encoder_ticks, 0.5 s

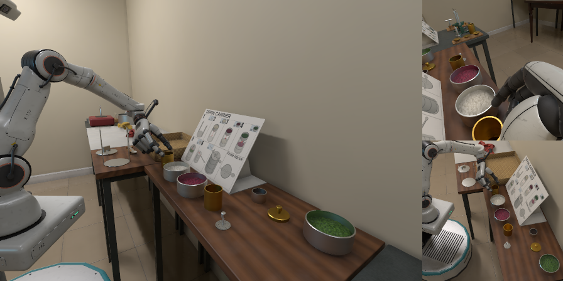R joints -62 22 98 -85 114 152, 489 318 872, 71 -11 -70, -16 -99 0, 53, tips 22 15 177, 22 118 178, 9 62 105, -15 57 94, -31 56 85. Torso joints 306. Camera 668 -581 1145, 3 97 -24, 100 -3 3
1341,2294,3165,1078,3347,3774,53,22,15,177,22,118,178,9,62,105,-15,57,94,-31,56,85,306

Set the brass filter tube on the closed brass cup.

1343,2315,3173,1093,3316,3809,41,21,23,177,21,108,178,9,62,105,-15,57,94,-30,56,85,306
